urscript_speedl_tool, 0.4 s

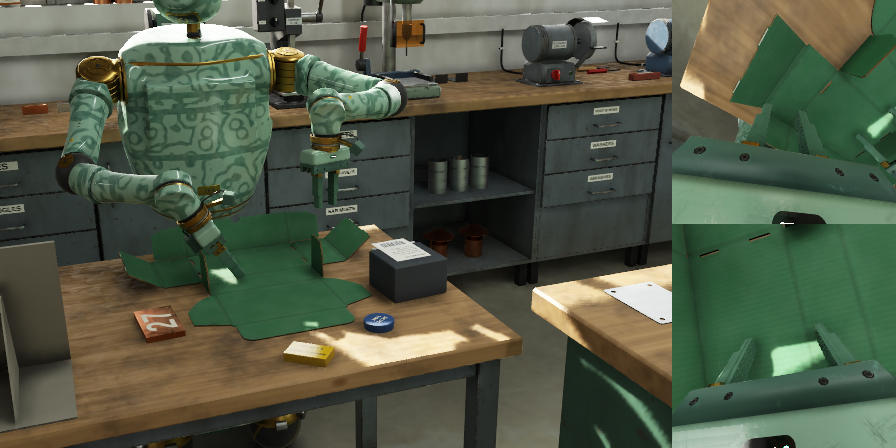R -230 626 1599, 51 84 19, 34 0 -94, 80. L -32 529 1742, -3 100 -3, -72 -4 -69, 33. Base. Camera 644, 0 32 95, 100 2 0

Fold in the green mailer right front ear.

speedl(in_tool([0.000, 0.000, 0.000, 0.00, 0.00, 0.00]), a=5) # right
rq_move(70) # right
speedl(in_tool([-0.057, -0.044, -0.015, 0.02, 0.02, -1.67]), a=5) # left
rq_move(231) # left
set_base([0.000, 0.000, 0.000])
